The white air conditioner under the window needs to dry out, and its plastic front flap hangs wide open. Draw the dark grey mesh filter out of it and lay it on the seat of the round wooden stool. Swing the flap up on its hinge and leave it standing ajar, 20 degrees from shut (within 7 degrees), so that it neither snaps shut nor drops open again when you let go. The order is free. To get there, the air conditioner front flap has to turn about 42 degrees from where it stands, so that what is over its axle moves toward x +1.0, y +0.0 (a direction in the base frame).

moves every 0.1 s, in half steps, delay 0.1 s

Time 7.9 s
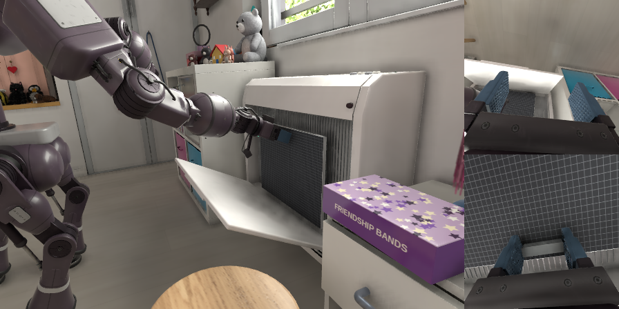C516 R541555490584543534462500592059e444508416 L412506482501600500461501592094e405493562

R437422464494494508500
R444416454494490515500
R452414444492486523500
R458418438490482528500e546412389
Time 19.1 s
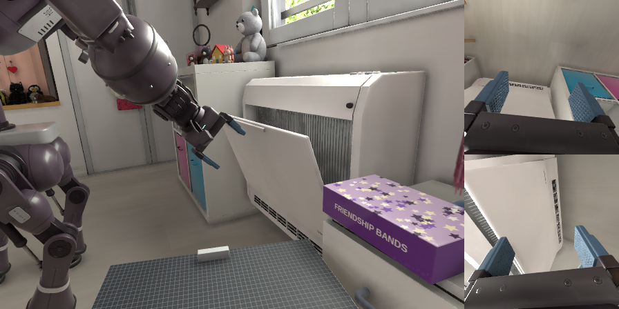C516 R496545417566570527435571474094e441457343 L412507482501600500461500592094e405493562

hold
hold
hold
hold
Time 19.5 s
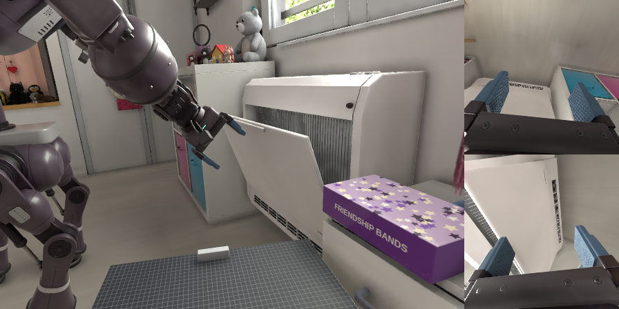C516 R496546417566570527435571474094e441457343 L412506482501600500461500592094e405493561

hold
hold
hold
hold
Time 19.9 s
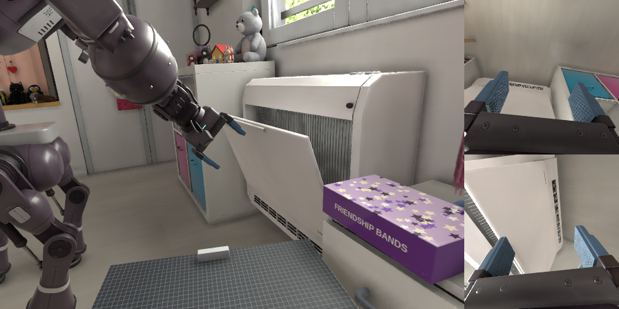C516 R496546417566570527435571474094e441457343 L412506482501600500461500592094e405493561

done
